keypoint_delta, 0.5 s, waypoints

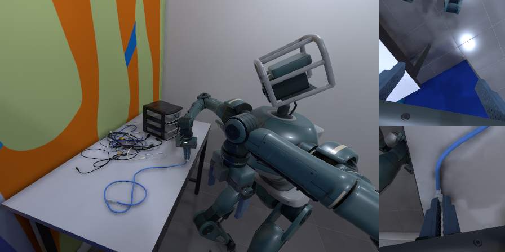R 47 596 836, 13 99 -1, -98 13 17, 5. L 134 377 363, 0 100 0, 48 0 -88, 110. Camera 618, 4 43 90, 100 -10 0

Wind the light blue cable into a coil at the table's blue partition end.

R500503500496501501506499499 L500500500
